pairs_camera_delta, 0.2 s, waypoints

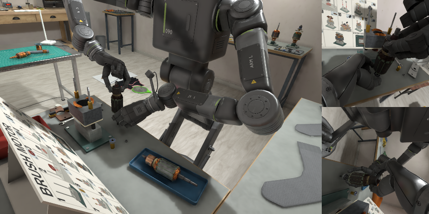R -162 -68 713, 13 97 -18, 97 -9 21, 25, tips 15 27 124, 24 66 125, 6 66 125, -10 43 56, -22 42 51. L -162 37 765, -61 29 74, 66 -32 68, 15, tips 15 -26 124, 16 -68 125, 6 -44 72, -9 -41 63, -22 -40 57. Base. Camera 1303, 6 -85 -52

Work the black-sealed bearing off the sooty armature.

R: position x=+0 y=+0 z=+0 rotation rx=+0.0 ry=+0.1 rz=-0.2 grip=-15 thumb thumb_x=+5 thumb_y=+27 thumb_z=-9 index index_x=-1 index_y=-12 index_z=-4 middle middle_x=-1 middle_y=-14 middle_z=-7 ring ring_x=+0 ring_y=+0 ring_z=+0 little little_x=+0 little_y=+0 little_z=+0 | L: position x=+0 y=+1 z=-1 grip=+1 thumb thumb_x=+0 thumb_y=+1 thumb_z=+0 index index_x=+0 index_y=+1 index_z=+0 middle middle_x=+0 middle_y=+0 middle_z=+3 ring ring_x=+0 ring_y=+1 ring_z=+1 little little_x=+0 little_y=+0 little_z=+1 | base forward=+0 left=+0 turn_left=+0.0
